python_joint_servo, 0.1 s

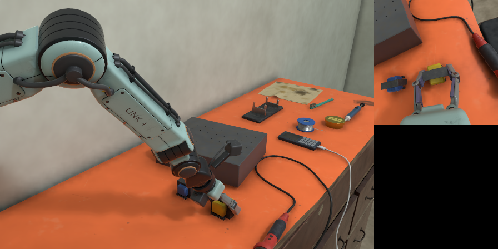R joints 92 65 27 92 0 -4 138, 208 -490 24, 43 -44 -79, -71 -70 0, 47. Camera -383 -361 478, 90 -8 -42, -8 -100 1
arm.servo_j([1.613, 1.126, 0.475, 1.603, 0.006, -0.076, 2.414])
arm.gripper.move(0.047)

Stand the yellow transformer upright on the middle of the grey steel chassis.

arm.servo_j([1.616, 1.100, 0.482, 1.615, 0.011, -0.063, 2.425])
arm.gripper.move(0.038)
